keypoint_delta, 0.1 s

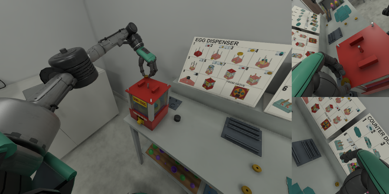R 569 224 97, -1 100 0, 16 1 99, 96, tips 15 -12 123, 24 106 124, 6 106 126, -10 41 66, -22 39 60. L -6 280 521, -3 100 -2, -86 -1 51, 21, tips 22 -28 123, 23 -63 124, 6 -65 124, -10 -42 56, -22 -42 51. Base. Head 25 34. Camera 1310, -3 65 76, 100 5 0

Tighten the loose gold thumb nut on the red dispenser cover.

R498499501502500504500500495t500500500i500500500m500500500r500500499l500500500 L499504502492501491508501505t496503501i500500500m500500500r500500500l501501500 B500500500 E499500
